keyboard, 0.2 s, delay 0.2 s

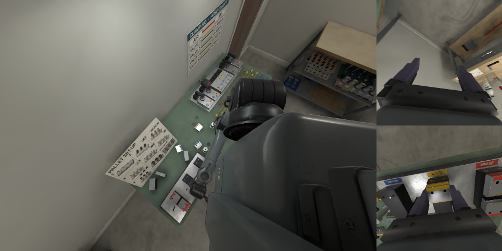R 49 906 -71, 0 100 0, -59 0 -81, 52. L -247 693 -442, -39 91 -15, -3 -18 -98, 94. Base. Head -80 69. Camera 997, 0 93 36, 100 0 0

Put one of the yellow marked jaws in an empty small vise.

R> z15
